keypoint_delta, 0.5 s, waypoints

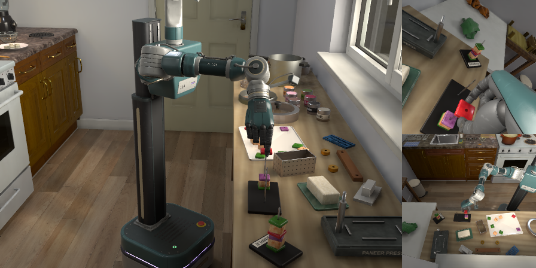R 191 502 1108, 10 99 -1, -8 0 -100, 15, tips 15 27 124, 15 68 126, 6 45 63, -10 43 56, -22 41 51. Base. Camera 1500, 0 38 92, 100 -1 0

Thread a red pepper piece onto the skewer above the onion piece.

R500507500500501486502501514t500510497i502489497m500500500r500499500l501499501 B500500500
